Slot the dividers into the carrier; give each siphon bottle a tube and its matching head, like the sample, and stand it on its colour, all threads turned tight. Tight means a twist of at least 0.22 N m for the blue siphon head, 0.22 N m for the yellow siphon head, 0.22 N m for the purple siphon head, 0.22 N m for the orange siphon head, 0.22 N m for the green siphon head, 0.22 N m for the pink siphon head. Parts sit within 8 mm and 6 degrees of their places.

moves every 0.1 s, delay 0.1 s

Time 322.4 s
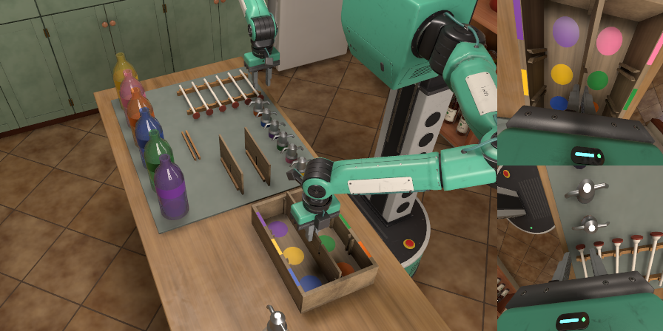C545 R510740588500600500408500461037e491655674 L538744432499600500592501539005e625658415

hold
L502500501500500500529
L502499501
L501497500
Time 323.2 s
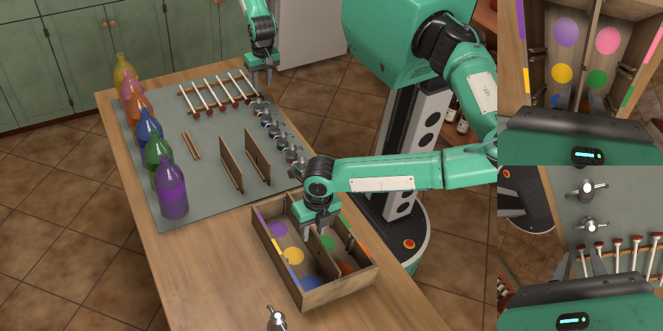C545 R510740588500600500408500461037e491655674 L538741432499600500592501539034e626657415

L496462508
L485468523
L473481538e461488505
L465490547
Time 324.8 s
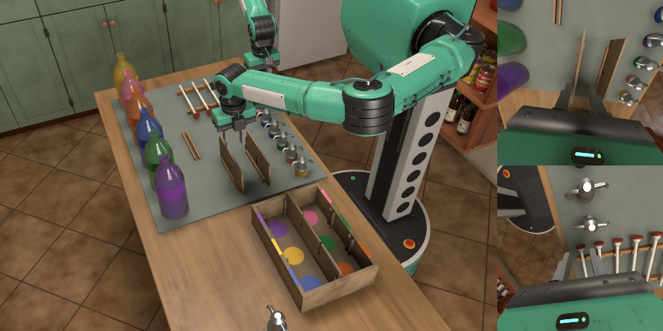C545 R510740588500600500408500461037e491655674 L487726502499600500592501539034e562649445

L486507522
L495503509
L500500502
hold
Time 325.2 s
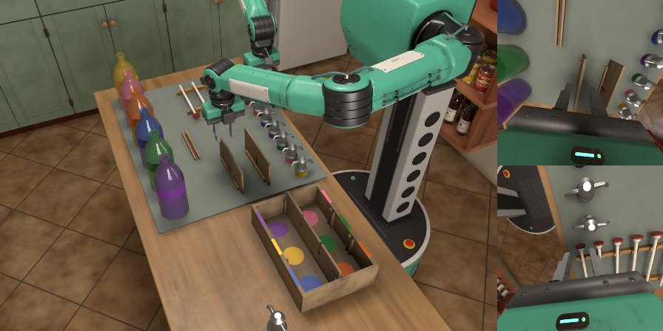C545 R510740588500600500408500461037e491655674 L481728511499600500592501539034e553652454

hold
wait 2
L502500499
L502500498
hold
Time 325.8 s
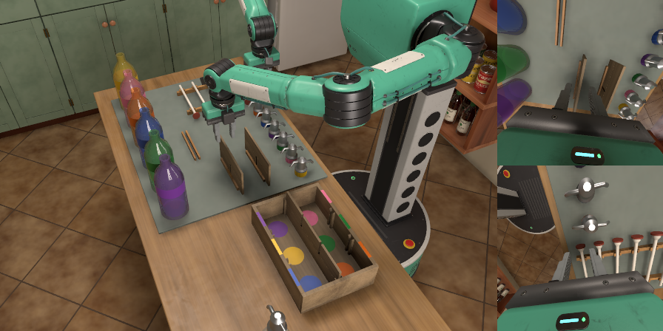C545 R510740588500600500408500461037e491655674 L481729511499600500592501539034e553652454

hold
hold
L502504499
L502510499
L503518499
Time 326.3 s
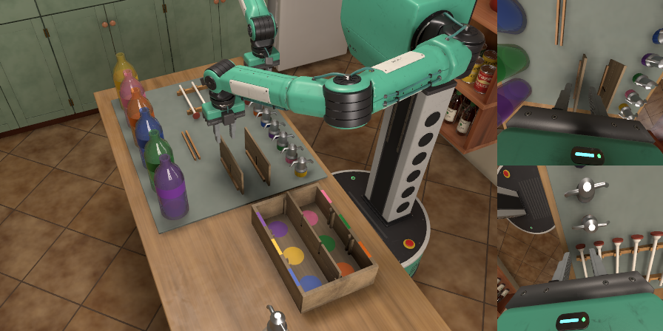C545 R510740588500600500408500461037e491655674 L481729510499600500592501539034e553653454

L503523499500500499500
L502525499
L501523499
L501517499
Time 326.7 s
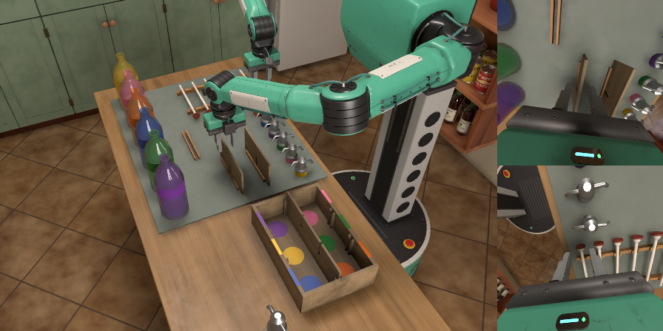C545 R510740588500600500408500461037e491655674 L482737510500600500592500539034e552658454

L502511500
L502505500
hold
hold
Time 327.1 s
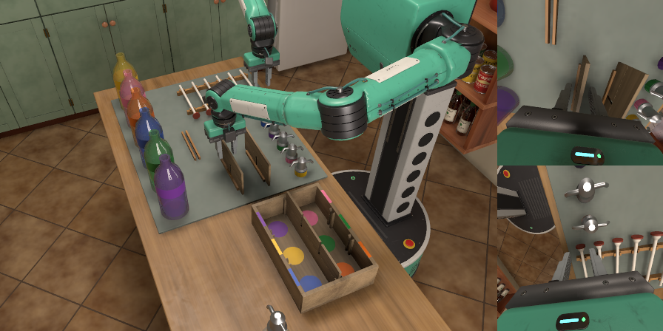C545 R510740588500600500408500461037e491655674 L482744510500600500592500539034e552661455

hold
L501498500500500500466
hold
hold
hold
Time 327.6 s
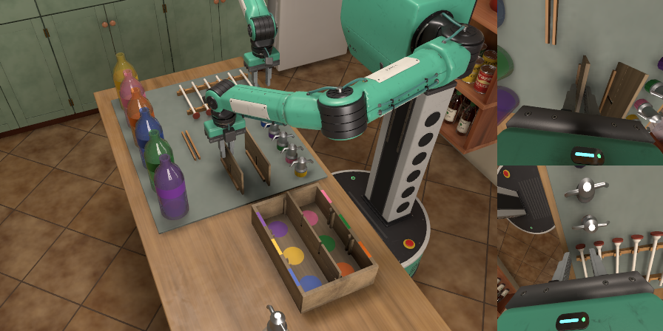C545 R510740588500600500408500461037e491655674 L482744510500600500592500539006e552661455

hold
hold
L502495499
L502486499
L501473499
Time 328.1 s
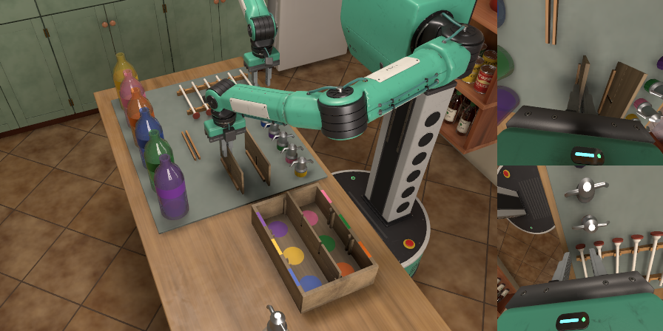C545 R510740588500600500408500461037e491655674 L482744510500600500592500539005e552661455

L501458500
L503450497500499500500
L505446493500496501500e509470493
L511457481499489500500
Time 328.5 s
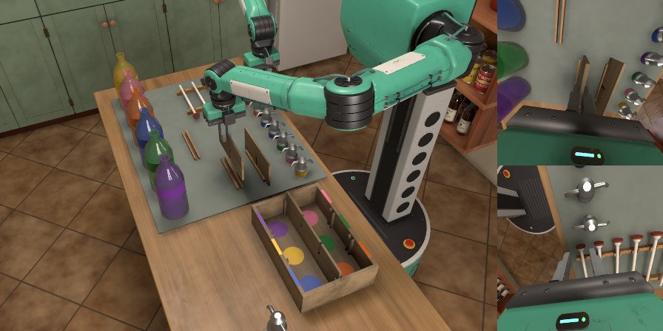C545 R510740588500600500408500461037e491655674 L482728510500600500592500540005e554653453

L520474465497480500500
L527489454496474500500
L529495449496472500500
L529499450496471500500
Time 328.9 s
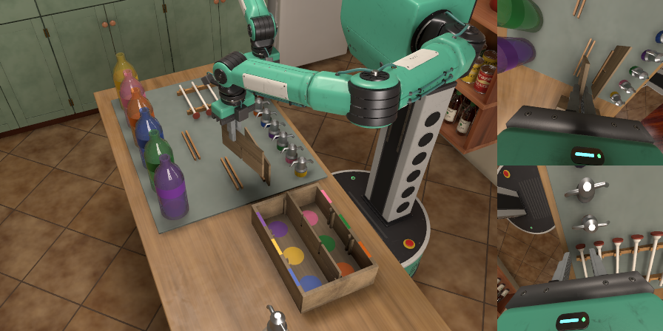C545 R510740588500600500408500461037e491655674 L491716494500600496575503566005e564644444

L529499450496471500500e531494477
L529498450495471500500e532493479
L530498451495471500500e532496480
L530499451496472500500e533498481
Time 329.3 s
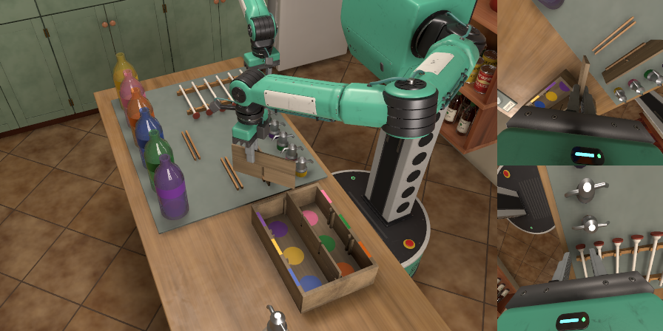C545 R510740588500600500408500461037e491655674 L502716473502599490541508591005e578641433

L529499450496472500500
L529499451495471499500
L529498451495471499500
L529498451496472500500
